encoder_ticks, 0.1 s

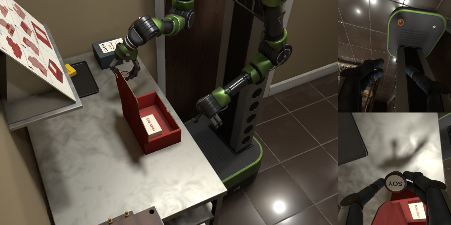R joints -31 2 118 -36 -86 -138, 487 -68 987, 13 -6 -99, -93 34 -14, 36, tips 0 -27 145, 12 25 147, -12 26 146. L joints -1 -26 95 39 -91 94, 173 152 720, -41 2 -91, 2 -100 -3, 43, tips 0 31 146, 12 -29 146, -12 -30 147. Torso joints 691. Base. Camera 951 1010 2013, -36 -57 -74, -84 54 0
1691,2068,3393,1638,1065,482,36,0,-27,145,12,25,147,-12,26,146,2041,1758,3134,2494,1009,3122,43,0,31,146,12,-29,146,-12,-30,147,691,0,0,2048

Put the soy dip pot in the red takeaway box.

1616,2095,3351,1655,1090,480,21,0,-15,142,12,14,144,-12,16,144,2041,1757,3134,2494,1009,3121,43,0,30,145,12,-30,146,-12,-30,146,691,0,0,2048
